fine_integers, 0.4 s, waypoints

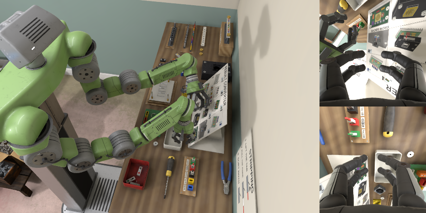R 545 119 954, 6 0 -100, -100 0 -6, 23, tips 19 -20 147, 18 20 147, -18 20 147, -18 -20 147. L 612 248 1036, 38 -70 -60, 62 68 -39, 33, tips 18 25 131, 18 -24 130, -18 -24 131, -18 23 130. Base. Camera 532 -526 1990, -10 62 -78, 99 17 0
54499,11888,95416,-21934,21860,-737,2333,1867,-1977,14657,1842,1957,14694,-1842,1994,14702,-1842,-2041,14676,61189,24836,103642,6509,22673,-8388,3282,1839,2456,13050,1842,-2425,13034,-1842,-2416,13059,-1842,2346,13011,0,0,0

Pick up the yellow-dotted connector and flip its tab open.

55850,13204,95200,-24688,19079,-1047,2344,1867,-1995,14663,1842,1949,14699,-1842,1985,14706,-1842,-2049,14671,61185,24806,103640,6527,22674,-8399,3304,1839,2478,13126,1842,-2484,13085,-1842,-2428,13069,-1842,2272,13011,3,-2,-4
